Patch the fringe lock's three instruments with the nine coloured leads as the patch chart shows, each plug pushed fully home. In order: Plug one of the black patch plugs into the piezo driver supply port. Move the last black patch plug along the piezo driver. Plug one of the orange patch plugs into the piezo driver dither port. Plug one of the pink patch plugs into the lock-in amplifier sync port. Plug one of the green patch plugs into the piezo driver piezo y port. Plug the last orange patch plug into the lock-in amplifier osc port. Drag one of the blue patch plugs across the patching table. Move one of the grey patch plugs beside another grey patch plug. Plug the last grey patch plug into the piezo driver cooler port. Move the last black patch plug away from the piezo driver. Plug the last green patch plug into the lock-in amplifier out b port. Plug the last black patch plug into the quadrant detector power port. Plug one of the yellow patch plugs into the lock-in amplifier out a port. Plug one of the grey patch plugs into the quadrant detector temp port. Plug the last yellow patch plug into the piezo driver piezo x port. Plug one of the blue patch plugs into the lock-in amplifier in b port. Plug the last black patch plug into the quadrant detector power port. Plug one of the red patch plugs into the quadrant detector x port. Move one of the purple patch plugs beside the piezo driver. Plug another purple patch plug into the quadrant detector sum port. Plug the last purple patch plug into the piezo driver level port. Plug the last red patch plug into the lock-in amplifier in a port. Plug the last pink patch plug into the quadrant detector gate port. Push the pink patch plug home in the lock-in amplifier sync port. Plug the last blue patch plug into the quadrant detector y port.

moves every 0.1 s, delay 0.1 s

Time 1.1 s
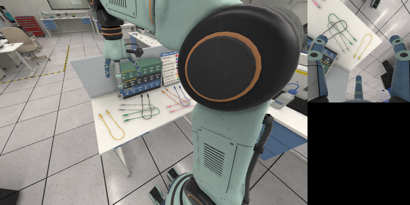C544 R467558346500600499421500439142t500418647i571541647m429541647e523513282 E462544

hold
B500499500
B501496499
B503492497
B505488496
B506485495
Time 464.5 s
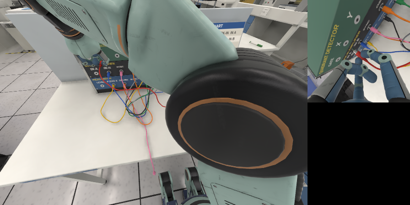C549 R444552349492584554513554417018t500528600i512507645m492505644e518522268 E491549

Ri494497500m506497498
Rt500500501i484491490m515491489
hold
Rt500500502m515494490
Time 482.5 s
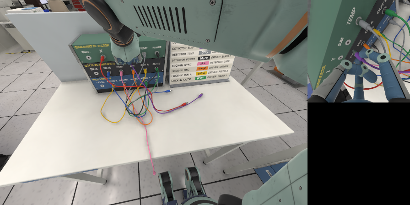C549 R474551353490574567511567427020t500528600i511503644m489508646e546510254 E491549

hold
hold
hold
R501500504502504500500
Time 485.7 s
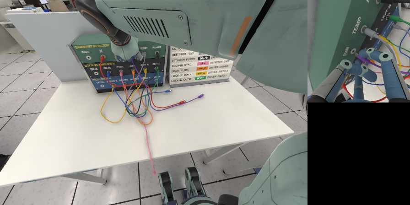C549 R474551360497570571503571430027t500529602i516503641m482509644e542511258 E491549

Rt500500501i503505504m500501502
Ri497503504m503499502
Rt500500498i494501502
Rt500499498i495501502m504499501
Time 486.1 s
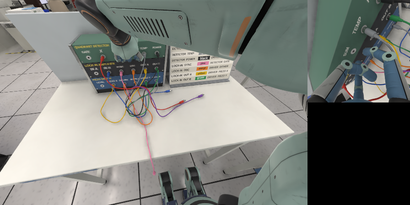C549 R474551360497570571503571430029t500528602i517508645m483509646e542511258 E491549

hold
hold
hold
Rt500501501
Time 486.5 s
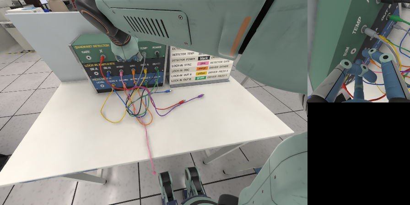C549 R474551360497570571503571430026t500528601i515509646m485509647e542511258 E491549

hold
Rt500501502
R501500496492497499500t500500501
R502500491482491498500
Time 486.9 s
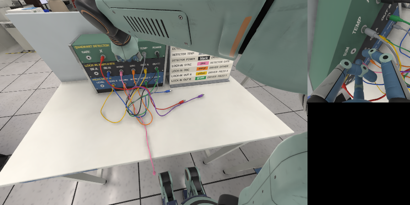C549 R474551359496573568505568427026t500529602i515509646m485509647e541512258 E491549

R501500492484491498500
R500500496492495499500
hold
hold
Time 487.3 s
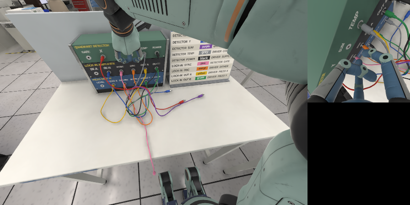C549 R474551357492583556513556418026t500528602i515509646m485509647e540512260 E491549

hold
R501490492
R503479483
R509474470500502500500
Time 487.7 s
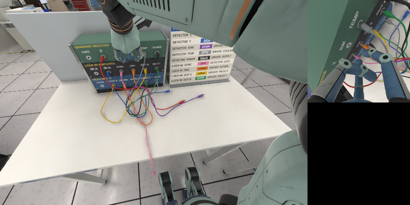C549 R476545351492583556512556418026t500528602i515509646m485509647e542512258 E491549

R515476461499506500500
R526482457499512499500
R537490459499517498500
R546498466499520498500
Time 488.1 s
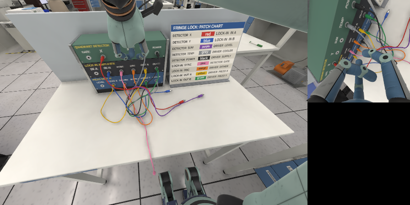C549 R486539335502583556500556417026t500528602i515509646m485509647e553509250 E491549

R551505477499521498500
R554511487500522498500
R556516495500521498500
R556520500501521497500
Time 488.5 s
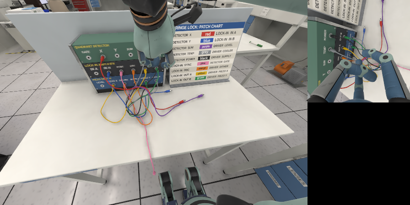C549 R513544329522582553473557423026t500528602i515509646m485509647e563508241 E491549

R555523502502521497500
R550529506502520497500
R546535510503519497500
R543540513503519497500
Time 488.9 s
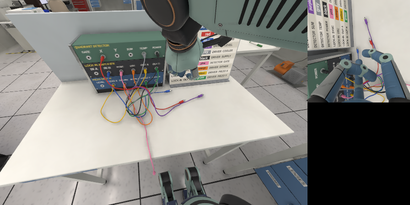C549 R532555331538579548457561433026t500528602i515509646m485509647e564507234 E491549

R540542515504519497500
R536545518504519497500
R531547520505518496500
R523549523505517496500
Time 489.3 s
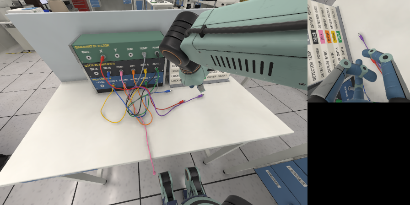C549 R548573338553575540443566451026t500528602i515509646m485509647e556507239 E491549

R515549524505515497500
R509542521504512498500
R506531516503509498500
R503517509
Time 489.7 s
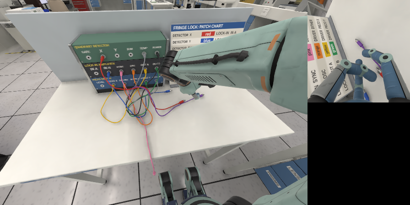C549 R553591347563570533438571466026t500528602i515509646m485509647e548510255 E491549

R501506503501501500500
hold
hold
R508504503
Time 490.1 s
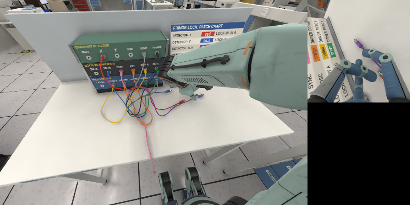C549 R553592348563570533438571467026t500528602i515509646m485509647e547510256 E491549

R517509507500501499500
R523514508
R522517508
R515516506501500500500
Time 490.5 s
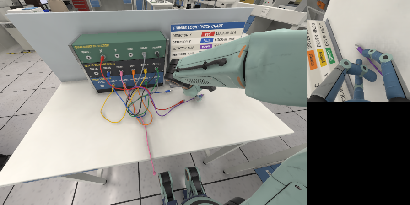C549 R562598351564570532438572468026t500528602i515509646m485509647e547511259 E491549

R507515503
R502510501
R501505500
Ri502506503m498506502
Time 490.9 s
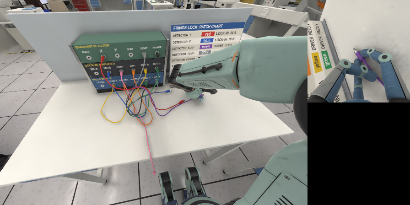C549 R563601352564569533438572469023t500528602i514505645m486505646e546512261 E491549

Ri502510504m497510503
Ri489501500m509502500
Ri481496490m518495491
Ri483496490
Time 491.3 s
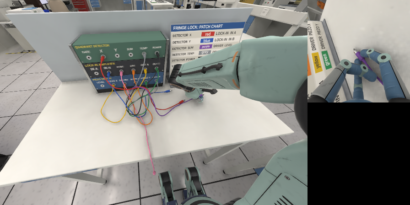C549 R564601352564570533438572469018t500528603i511503645m488503645e546512260 E491549

Rt500500499i486499491m515498491
Ri486501493m514501493
Ri486502494m514502494
hold
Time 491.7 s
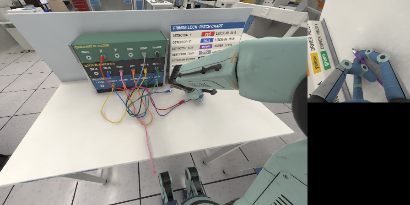C549 R564602352564569533438572469018t500528601i511502644m488502644e546512261 E491549

hold
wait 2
R500499500
R500497500
R499495500
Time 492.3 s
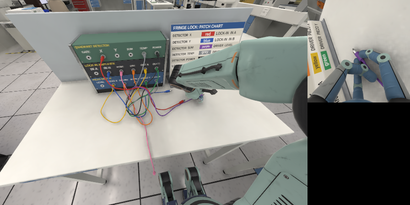C549 R564601352564570533438572468019t500528602i511504644m488504645e546512260 E491549

R499494500
R500492500
R500489499
R500481498500500499500
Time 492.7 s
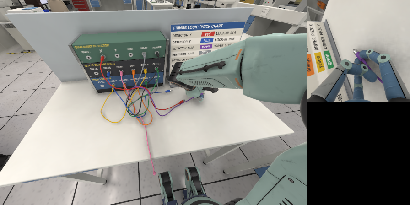C549 R564598351564569533438572468019t500528601i511504645m488505645e547511259 E491549

R500473497501500498500
R500466494501501497500
R501463491501501496500
R501459488502501495500
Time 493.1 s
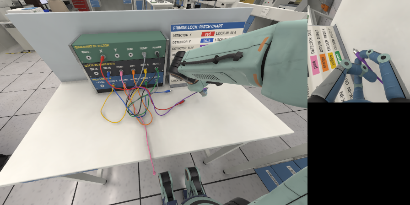C549 R564584349567566533441575470019t500528602i511505645m488505645e549509252 E491549

R501457486502501494500
R501456485502502494500
R501456484502502494500
R501456484503502494500
